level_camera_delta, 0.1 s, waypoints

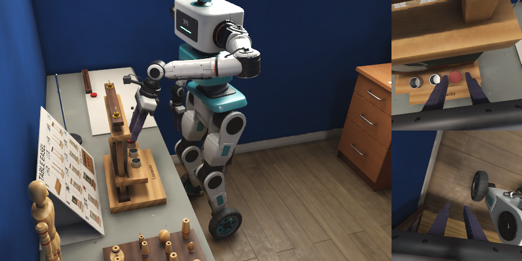R -80 1261 2003, 0 100 0, 48 0 -88, 36. L -209 757 1152, -36 93 -11, -27 0 96, 45. Base. Camera 1728, 1 54 84, 100 -3 0

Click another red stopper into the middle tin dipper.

R500500500 L502489511500499500500
